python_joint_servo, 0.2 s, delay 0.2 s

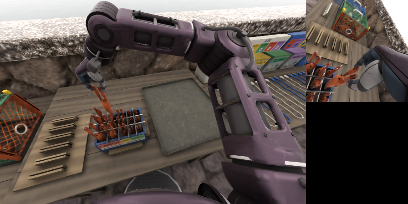R joints 107 7 -80 96 99 -64 15, 391 182 286, 0 0 -100, 20 98 0, 18, tips 12 18 104, 13 58 106, 6 38 54, -9 35 48, -18 35 44. Torso joints 637. Base. Head -1 50. Camera 128 -3 522, 64 -2 -77, -3 -100 0
arm.servo_j([1.864, 0.122, -1.395, 1.676, 1.732, -1.117, 0.256])
arm.gripper.move(0.018)
arm.move_thumb(0.012, 0.018, 0.104)
arm.move_index(0.013, 0.058, 0.106)
arm.move_middle(0.006, 0.038, 0.054)
arm.move_ring(-0.009, 0.035, 0.048)
arm.move_little(-0.018, 0.035, 0.044)
torso.move(0.637)
base.move(0.000, 0.000, 0.000)
head.move(-0.026, 0.872)

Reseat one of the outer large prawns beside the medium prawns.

arm.servo_j([1.866, 0.123, -1.392, 1.674, 1.736, -1.121, 0.254])
arm.gripper.move(0.003)
arm.move_thumb(0.013, 0.025, 0.103)
arm.move_index(0.013, 0.051, 0.104)
